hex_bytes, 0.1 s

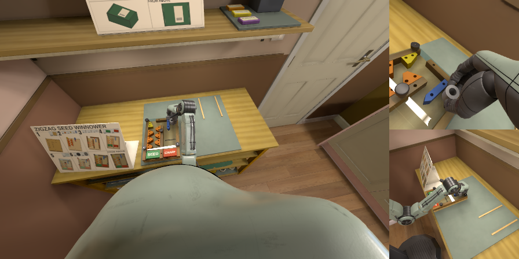R -149 697 532, -18 98 -7, -44 -2 90, 24, tips 20 33 148, 31 78 150, 8 76 150, -14 51 67. Base. Head -20 57. Camera 781, 0 84 55, 100 0 0

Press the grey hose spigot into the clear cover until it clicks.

801801807800800800EC6800800800800800800800800800800800800800800800800800
